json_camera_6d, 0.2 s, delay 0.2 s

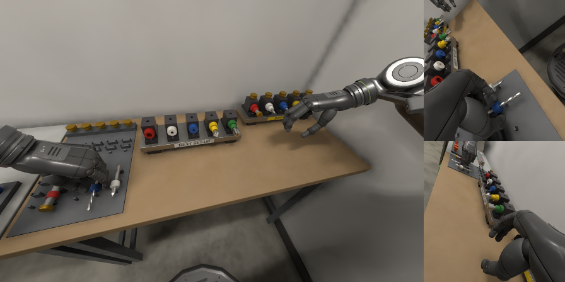R 254 -32 423, -33 70 63, -92 -37 -7, 40, tips 15 19 125, 23 74 125, 6 75 125, -10 40 66, -21 39 60. L -281 110 337, -8 69 72, -97 13 -23, 16, tips 15 -25 124, 15 -68 126, 6 -43 74, -10 -40 66, -21 -39 60. Base. Head -15 31. Camera 362, 7 -69 -72
{"right": {"position": [0.254, -0.032, 0.423], "rotation": [-0.185, 0.611, -0.770, -0.925, -0.373, -0.074], "gripper": 0.040, "thumb": [0.015, 0.019, 0.125], "index": [0.023, 0.074, 0.125], "middle": [0.006, 0.075, 0.125], "ring": [-0.010, 0.040, 0.066], "little": [-0.021, 0.039, 0.060]}, "left": {"position": [-0.281, 0.110, 0.337], "rotation": [0.251, 0.711, -0.657, -0.965, 0.131, -0.227], "gripper": 0.016, "thumb": [0.015, -0.025, 0.124], "index": [0.015, -0.068, 0.126], "middle": [0.006, -0.043, 0.074], "ring": [-0.010, -0.040, 0.066], "little": [-0.021, -0.039, 0.060]}, "base": [0.000, 0.000, 0.000], "head": [-0.256, 0.539]}

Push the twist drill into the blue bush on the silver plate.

{"right": {"position": [0.254, -0.032, 0.423], "rotation": [-0.185, 0.611, -0.770, -0.925, -0.373, -0.074], "gripper": 0.040, "thumb": [0.015, 0.019, 0.125], "index": [0.024, 0.074, 0.125], "middle": [0.006, 0.075, 0.125], "ring": [-0.009, 0.040, 0.066], "little": [-0.021, 0.039, 0.059]}, "left": {"position": [-0.281, 0.110, 0.337], "rotation": [0.251, 0.711, -0.657, -0.965, 0.131, -0.227], "gripper": 0.004, "thumb": [0.015, -0.033, 0.125], "index": [0.016, -0.058, 0.126], "middle": [0.006, -0.043, 0.074], "ring": [-0.010, -0.040, 0.066], "little": [-0.021, -0.039, 0.059]}, "base": [0.000, 0.000, 0.000], "head": [-0.256, 0.539]}
